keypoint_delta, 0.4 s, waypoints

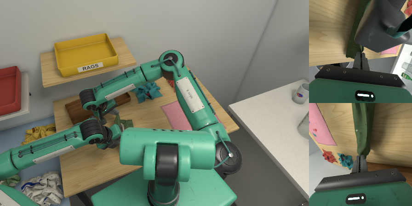R -192 801 656, 37 85 37, -80 49 -34, 2. L -142 792 484, 39 86 34, 80 -50 34, 3. Base. Camera 921, 0 74 67, 100 -1 0

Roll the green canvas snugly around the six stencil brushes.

R507491501512490508507497506 L507491501511490508505497506 B500500500
